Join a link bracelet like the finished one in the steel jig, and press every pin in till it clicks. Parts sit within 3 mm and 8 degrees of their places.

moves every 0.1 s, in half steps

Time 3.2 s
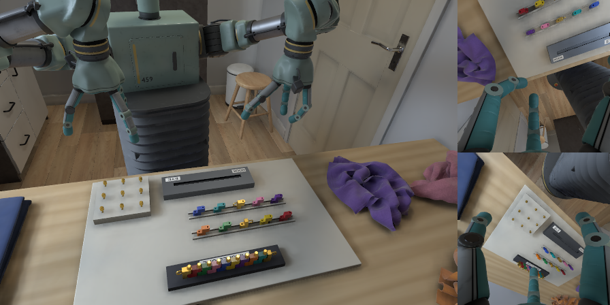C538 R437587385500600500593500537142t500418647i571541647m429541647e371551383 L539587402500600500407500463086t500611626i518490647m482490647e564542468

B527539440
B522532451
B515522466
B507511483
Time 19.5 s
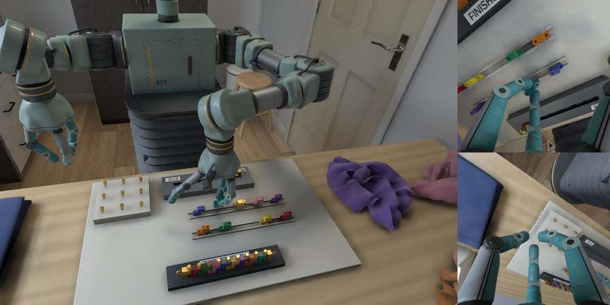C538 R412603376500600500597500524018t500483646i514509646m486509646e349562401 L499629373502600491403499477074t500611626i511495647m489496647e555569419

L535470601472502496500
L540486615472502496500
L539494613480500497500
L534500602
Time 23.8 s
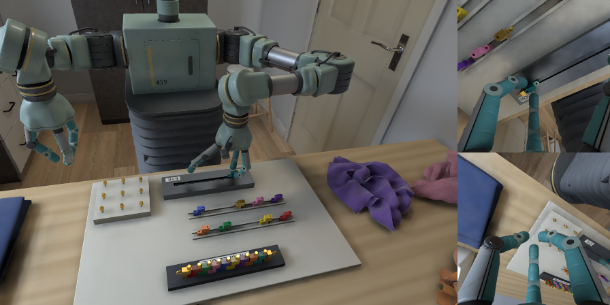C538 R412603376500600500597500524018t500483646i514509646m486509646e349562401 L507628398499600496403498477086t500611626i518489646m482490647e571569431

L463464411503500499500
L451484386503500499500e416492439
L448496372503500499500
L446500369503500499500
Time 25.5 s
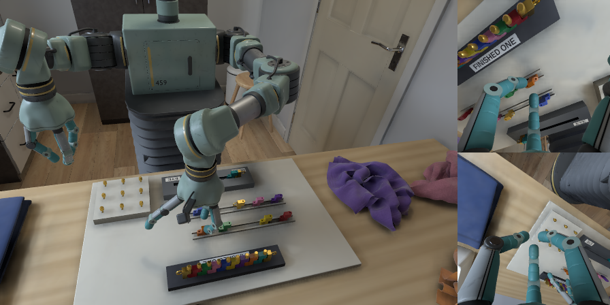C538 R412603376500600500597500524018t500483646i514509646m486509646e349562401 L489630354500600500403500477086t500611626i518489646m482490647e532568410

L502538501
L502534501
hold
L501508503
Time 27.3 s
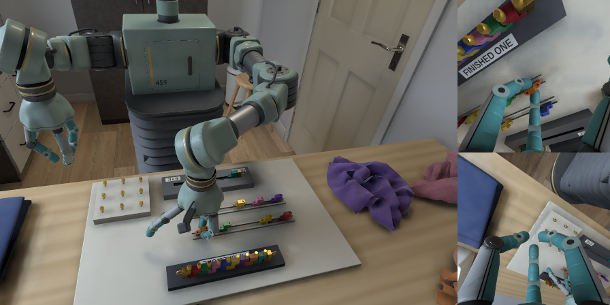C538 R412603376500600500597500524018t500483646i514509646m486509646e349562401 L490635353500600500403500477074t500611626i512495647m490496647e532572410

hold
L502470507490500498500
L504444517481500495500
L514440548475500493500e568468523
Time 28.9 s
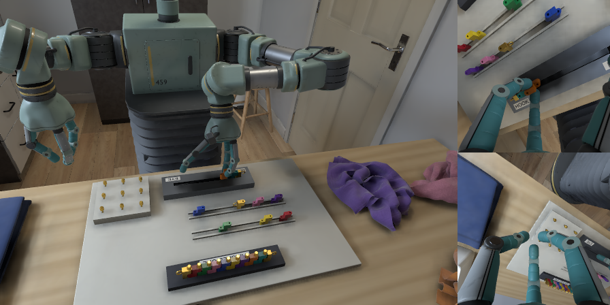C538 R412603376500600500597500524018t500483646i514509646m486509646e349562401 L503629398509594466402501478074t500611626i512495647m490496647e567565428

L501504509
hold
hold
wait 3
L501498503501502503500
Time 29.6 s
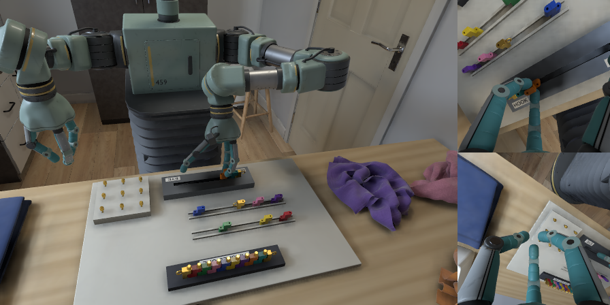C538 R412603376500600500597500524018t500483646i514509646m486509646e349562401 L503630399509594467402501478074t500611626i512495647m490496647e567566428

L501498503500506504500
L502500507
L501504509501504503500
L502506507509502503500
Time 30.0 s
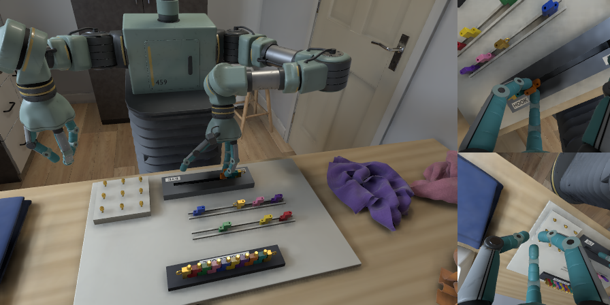C538 R412603376500600500597500524018t500483646i514509646m486509646e349562401 L503630400506594467402500480074t500611626i512495647m490496647e568567429

L503506499521502506500
L503504493529500509500e507524503
L503504491533500508500
L503502493527500508500
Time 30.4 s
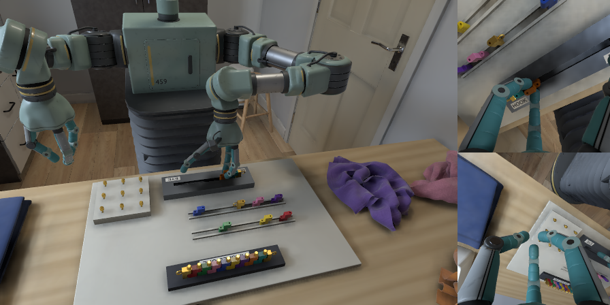C538 R412603376500600500597500524018t500483646i514509646m486509646e349562401 L503632399503598480402499481074t500611626i512495647m490496647e569569429

L501502496518500504500
hold
hold
hold
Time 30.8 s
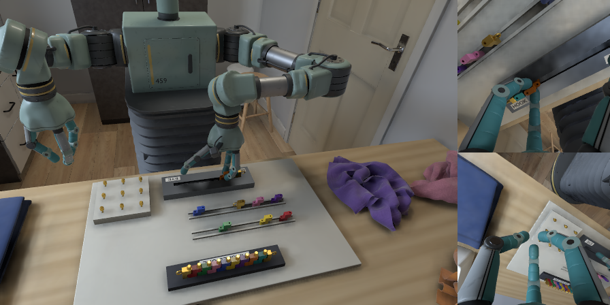C538 R412603376500600500597500524018t500483646i514509646m486509646e349562401 L503632399501599487402499481074t500611626i512495647m490496647e569570429

hold
Li505497500m496497500
hold
Lm496498500
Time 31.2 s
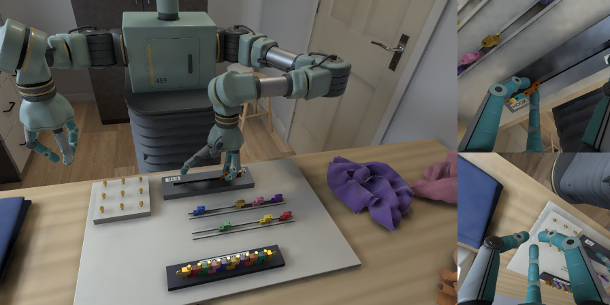C538 R412603376500600500597500524018t500483646i514509646m486509646e349562401 L503632399501599487402499481079t500611626i516493647m487494647e569570429

Li504497500m496498500
Li502498500m496497500
Lm496496500
Li500499499
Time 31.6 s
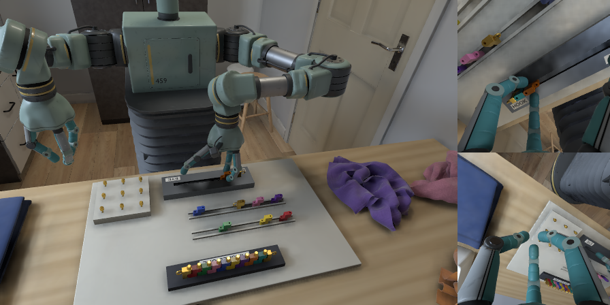C538 R412603376500600500597500524018t500483646i514509646m486509646e349562401 L503632399501599487402499481085t500611626i518491647m483491647e569570429

hold
hold
Li500499500
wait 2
L509470499504500501500
L521448491506498500500
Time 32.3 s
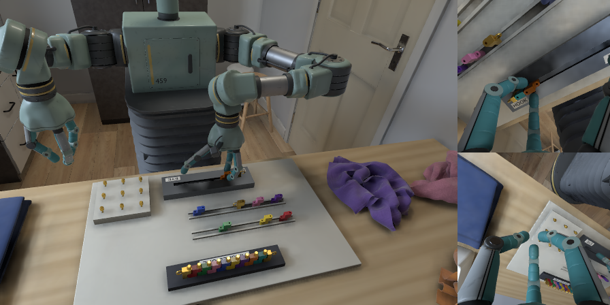C538 R412603376500600500597500524018t500483646i514509646m486509646e349562401 L504631398501599488402499481086t500611626i518490646m482490647e569570429

L553446473510496502500
L586464453510496502500
L612484439512496502500
L623496433512496502500
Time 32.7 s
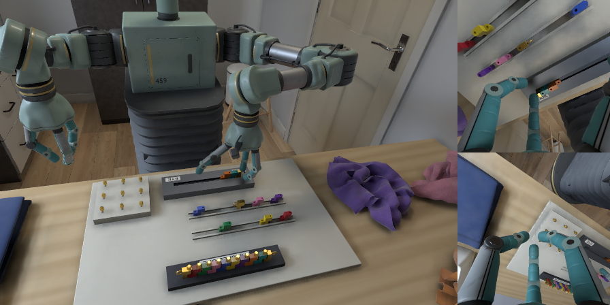C538 R412603376500600500597500524018t500483646i514509646m486509646e349562401 L516625391500600494402499478086t500611626i518490646m482490647e574565433

L623500433511496500500
L615502438511498500500
L590508453
L564516466
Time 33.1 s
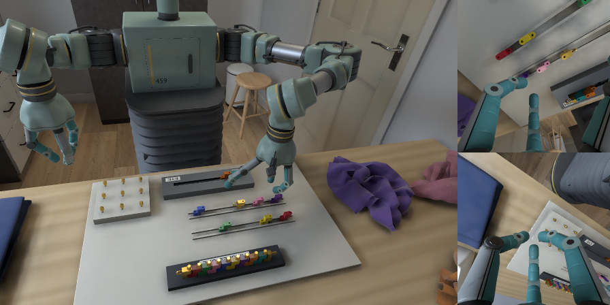C538 R412603376500600500597500524018t500483646i514509646m486509646e349562401 L533626382500600500403500477086t500611626i518490646m482490647e577564437

L534518483
L515514493
hold
hold
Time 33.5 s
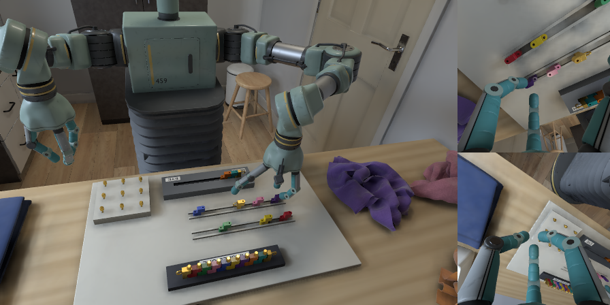C538 R412603376500600500597500524018t500483646i514509646m486509646e349562401 L536629380500600500403500477086t500611626i518490646m482490647e577565437

L501498503500498500500
hold
hold
hold
L500514504
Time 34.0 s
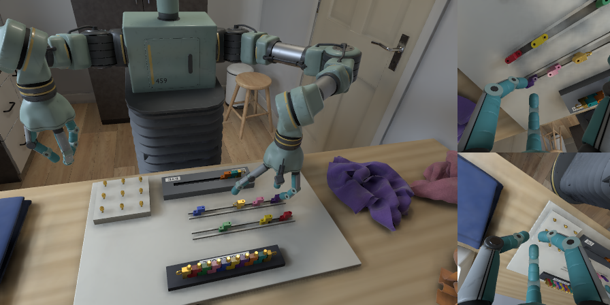C538 R412603376500600500597500524018t500483646i514509646m486509646e349562401 L536629380500600500403500477086t500611626i518490646m482490647e577566437

L502530505
L504538506
L502534505
L501520503
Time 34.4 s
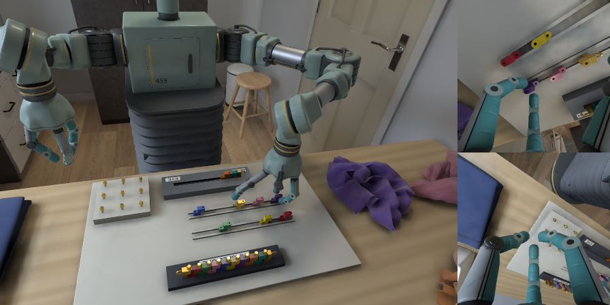C538 R412603376500600500597500524018t500483646i514509646m486509646e349562401 L537634381500600500403500477086t500611626i518490646m482490647e578569438

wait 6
L499498502
hold
hold
Li496503501m505502501
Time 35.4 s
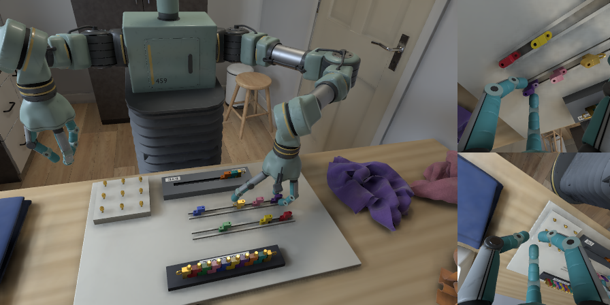C538 R412603376500600500597500524018t500483646i514509646m486509646e349562401 L537635380500600500403500477086t500611626i518490646m482490647e578569437

hold
Li495503500m505503500
Li494503499m507504498
Li493504498m507504497
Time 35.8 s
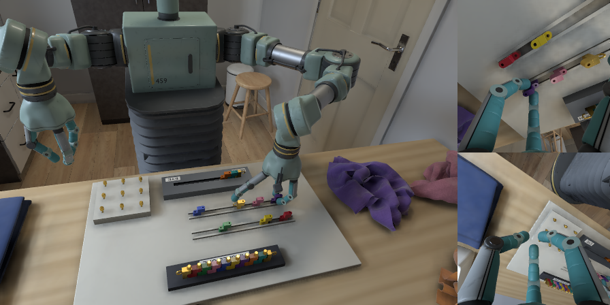C538 R412603376500600500597500524018t500483646i514509646m486509646e349562401 L536635380500600500403500477078t500611626i513493647m488493647e578569437

Li493504498m507504497
Li492503497m508504497
hold
Li493501497m508501497
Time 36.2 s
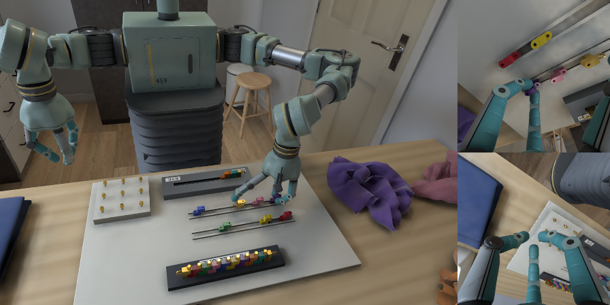C538 R412603376500600500597500524018t500483646i514509646m486509646e349562401 L536635380500600500403500477074t500611626i511496647m489496647e578569437

hold
hold
L499470504492500499500
L491446507486500497500
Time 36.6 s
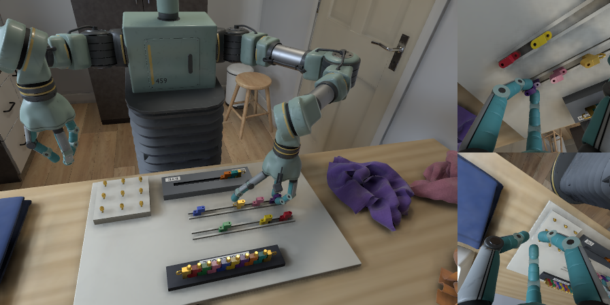C538 R412603376500600500597500524018t500483646i514509646m486509646e349562401 L536635380500600500403500477074t500611626i511496647m489496647e578569438

L459440519480500497500
L422454533480502497500
L392474543478502496500
L376486547478502496500
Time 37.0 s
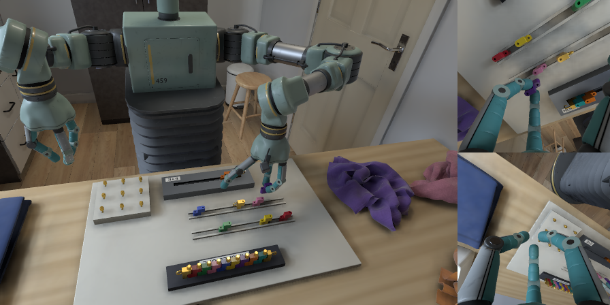C538 R412603376500600500597500524018t500483646i514509646m486509646e349562401 L527627384502599489403499477074t500611626i511496647m489496647e578565438

L371494548478502496500
L370498550480500497500e437510440
L378500546e431510438
L394502544492500499500
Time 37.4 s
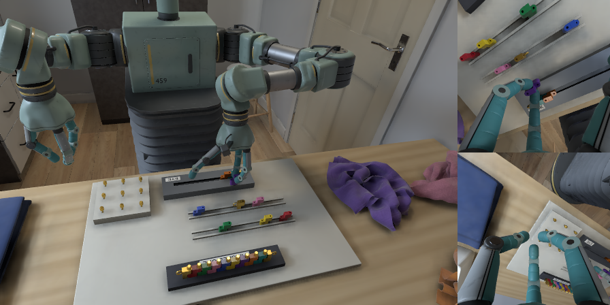C538 R412603376500600500597500524018t500483646i514509646m486509646e349562401 L507627390505597478403500478074t500611626i511496647m489496647e569566430

L429508542
L462516539
L486516531
L499514521
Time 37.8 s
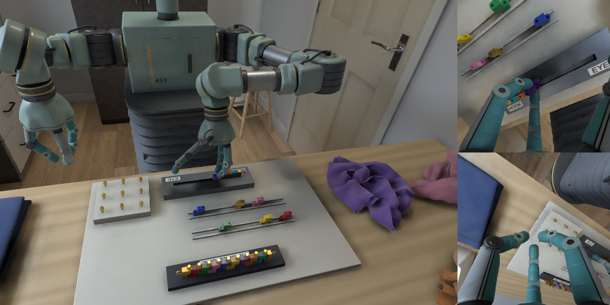C538 R412603376500600500597500524018t500483646i514509646m486509646e349562401 L498629396505597476403500478074t500611626i511496647m489496647e564567425

hold
hold
hold
hold
hold
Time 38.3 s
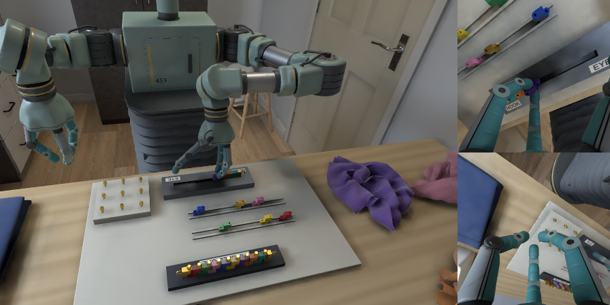C538 R412603376500600500597500524018t500483646i514509646m486509646e349562401 L498630397505597476403499478074t500611626i511496647m489496647e564568425

L502498505502500501500
L502500505504500501500
L502502507
L501504509
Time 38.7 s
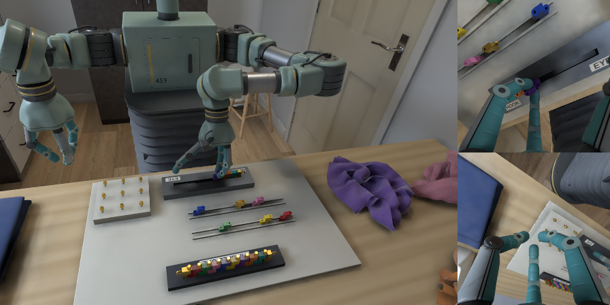C538 R412603376500600500597500524018t500483646i514509646m486509646e349562401 L498630398504597478403499478074t500611626i511496647m489496647e564568425

L502506507508498501500
L502506501519498505500
L503504493530500507500
L503504491533500508500
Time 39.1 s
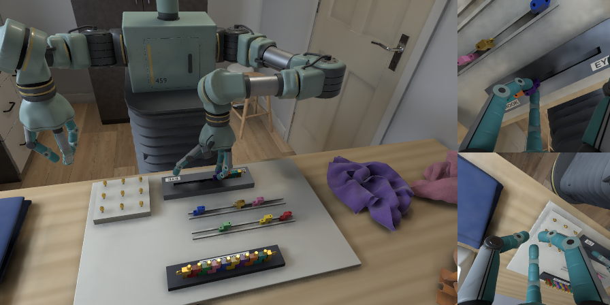C538 R412603376500600500597500524018t500483646i514509646m486509646e349562401 L498631398502599488403500477074t500611626i511496647m489496647e564570425

L503504493530500507500
L501502496
hold
hold
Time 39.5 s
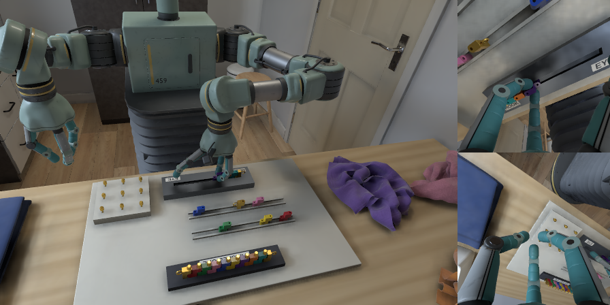C538 R412603376500600500597500524018t500483646i514509646m486509646e349562401 L498632397500600499403500477074t500611626i511496647m489496647e563571424

hold
hold
Li504497500m496497500
hold
Li504498500m496498500
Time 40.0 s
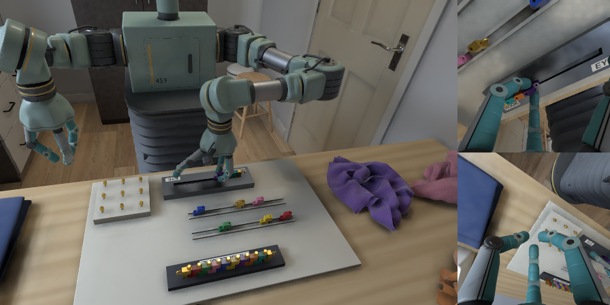C538 R412603376500600500597500524018t500483646i514509646m486509646e349562401 L498632397500600499403500477079t500611626i514494647m486494647e563571424

Li505497500m495498500
Li504497500m496497500
Li502497500m497497500
hold
hold
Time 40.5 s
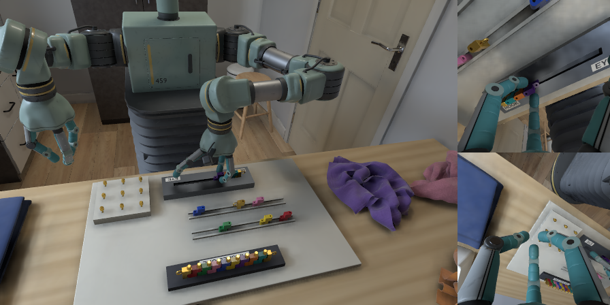C538 R412603376500600500597500524018t500483646i514509646m486509646e349562401 L498632397500600499403500477086t500611626i518490647m482490647e563571424

Li500499500m500499500
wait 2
L505472498
L512448490
L535446464
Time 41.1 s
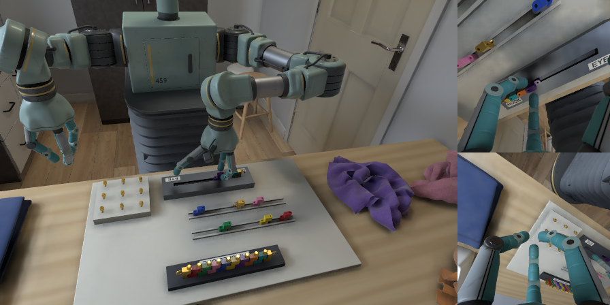C538 R412603376500600500597500524018t500483646i514509646m486509646e349562401 L499628396500600499403500477086t500611626i518490647m482490647e563569425

L558464436
L577484414502500501500
L586494402
L587498398
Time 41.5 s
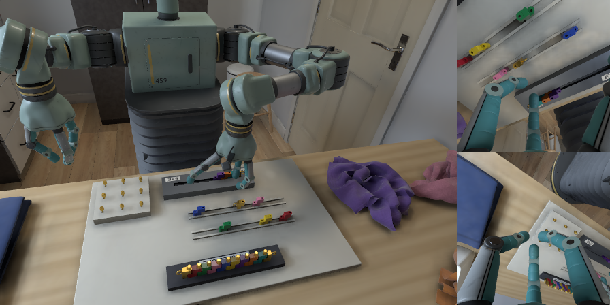C538 R412603376500600500597500524018t500483646i514509646m486509646e349562401 L510625383499600500403499477086t500611626i518490647m482490647e566565427

L587500398
L583500403
L578502412
L559508432
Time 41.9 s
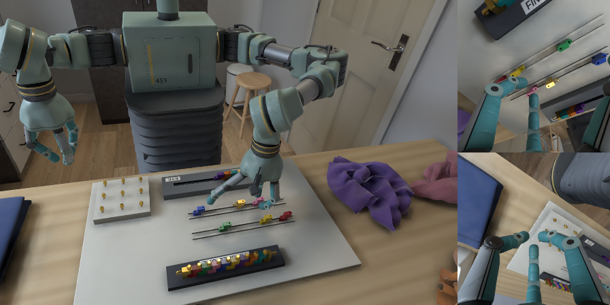C538 R412603376500600500597500524018t500483646i514509646m486509646e349562401 L523626367499600500403499477086t500611626i518490647m482490647e564564426

L543516454
L524516477
L512512492
hold
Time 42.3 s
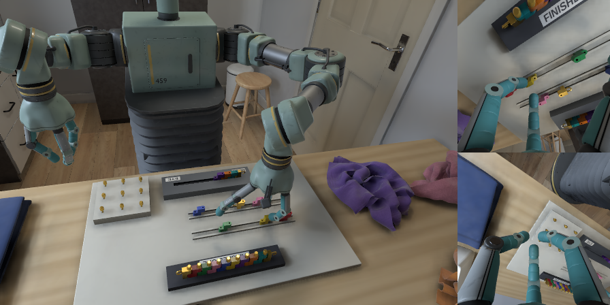C538 R412603376500600500597500524018t500483646i514509646m486509646e349562401 L527628363500600500403499477086t500611626i518490647m482490647e563565424

L501502503501500498500
hold
hold
hold
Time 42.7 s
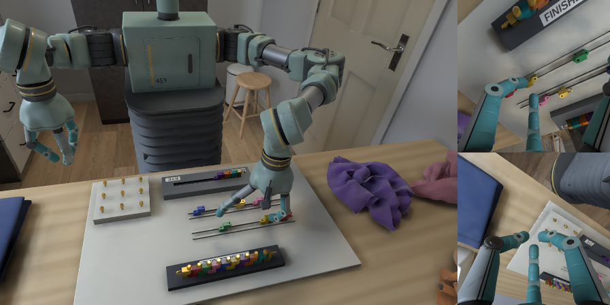C538 R412603376500600500597500524018t500483646i514509646m486509646e349562401 L527629363500600500403500477086t500611626i518490647m482490647e562565424

L503514503
L503530503
L502538505
L503532503499498502500
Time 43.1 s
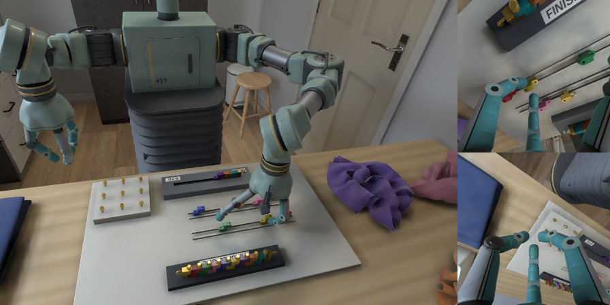C538 R412603376500600500597500524018t500483646i514509646m486509646e349562401 L527633363500600500403500477086t500611626i518490647m482490647e562567424

L503520503
hold
hold
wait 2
Li496503501m504503501
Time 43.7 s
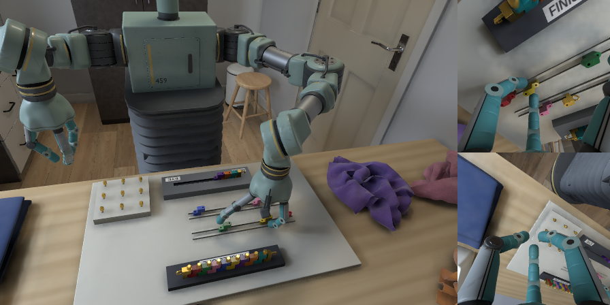C538 R412603376500600500597500524018t500483646i514509646m486509646e349562401 L527635363500600500403500476086t500611626i518490647m482490647e563569424

hold
Li495503500m505503500
Li493504498m507504498
Li492504498m508504498
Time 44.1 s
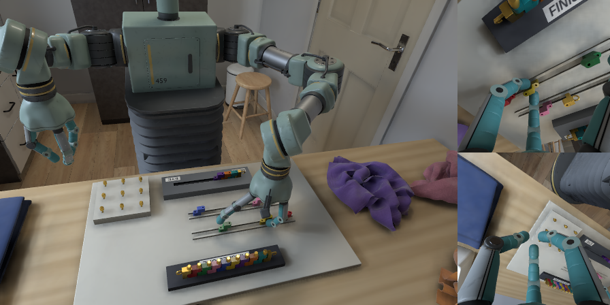C538 R412603376500600500597500524018t500483646i514509646m486509646e349562401 L527635363500600500403500476078t500611626i513493647m487493647e563569424

Li492504497m507504497
Li491504497m509503497
Li492502496
Li492501497
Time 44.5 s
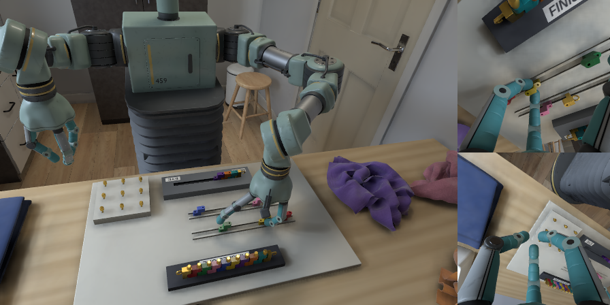C538 R412603376500600500597500524018t500483646i514509646m486509646e349562401 L527635363500600500403500476074t500611626i511496647m489496647e563569424

hold
hold
L495468507494500498500
L488442515488500498500e513480511
